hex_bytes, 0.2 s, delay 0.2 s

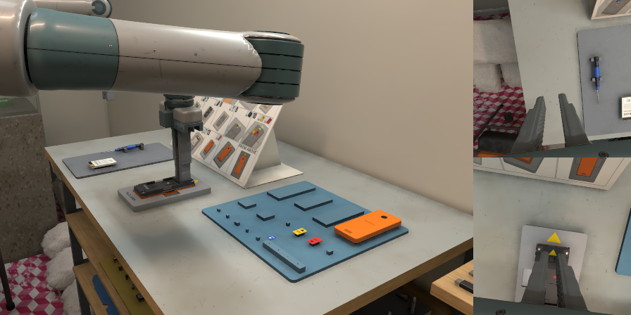R -126 360 914, 0 100 1, 55 0 -84, 14. L -398 245 1283, 1 100 0, 58 -1 -82, 23. Base. Camera 402, 0 33 94, 100 0 0

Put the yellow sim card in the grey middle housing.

8367F8766800800800E4C800800800800800800D2D800800800
